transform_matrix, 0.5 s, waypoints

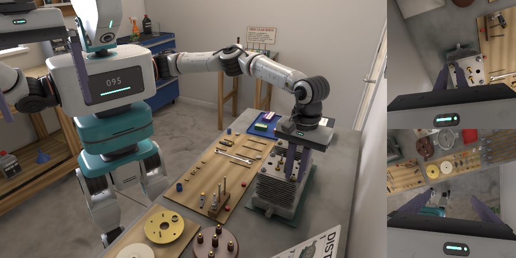R 420 -200 461, 0 0 -100, 0 -100 0, 128. L 636 324 164, 0 0 -100, -96 -29 0, 21. Base. Camera 953 -205 652, -73 46 -50, 55 83 -5
right matrix: 1.000 -0.001 0.001 0.420 -0.001 -1.000 0.002 -0.200 0.001 -0.002 -1.000 0.461; gripper: 0.128
left matrix: 0.291 -0.957 0.005 0.636 -0.957 -0.291 0.000 0.324 0.001 -0.005 -1.000 0.164; gripper: 0.021
base: 0.000 0.000 0.000

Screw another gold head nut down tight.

right matrix: 1.000 -0.001 0.001 0.420 -0.001 -1.000 0.001 -0.200 0.001 -0.001 -1.000 0.461
left matrix: 0.568 -0.823 0.005 0.635 -0.823 -0.568 -0.004 0.323 0.006 -0.002 -1.000 0.164; gripper: 0.000
